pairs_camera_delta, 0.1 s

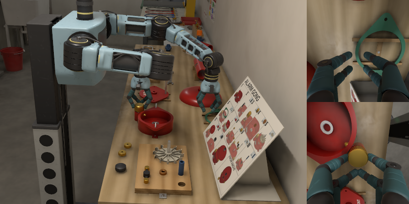R -60 9 1579, -4 91 41, -100 -7 5, 35, tips 18 -25 131, 19 26 131, -19 6 125, -19 -6 125. L 244 26 1584, -4 91 41, 100 4 1, 24, tips 19 20 131, 19 -20 131, -19 -20 131, -19 20 131. Base. Camera 733, 4 -91 -41

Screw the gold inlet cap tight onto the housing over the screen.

R: position x=+12 y=+2 z=-5 rotation rx=-1.5 ry=+35.9 rz=+16.4 grip=-15 thumb thumb_x=+0 thumb_y=+25 thumb_z=-9 index index_x=+0 index_y=-36 index_z=-16 middle middle_x=+0 middle_y=-11 middle_z=-6 ring ring_x=+0 ring_y=+11 ring_z=-6 | L: position x=+0 y=+0 z=+0 rotation rx=+0.1 ry=+0.0 rz=+0.0 grip=+1 thumb thumb_x=+0 thumb_y=+0 thumb_z=+0 index index_x=+0 index_y=+0 index_z=+0 middle middle_x=+0 middle_y=+0 middle_z=+0 ring ring_x=+0 ring_y=-1 ring_z=+0 | base forward=+0 left=+0 turn_left=+0.0
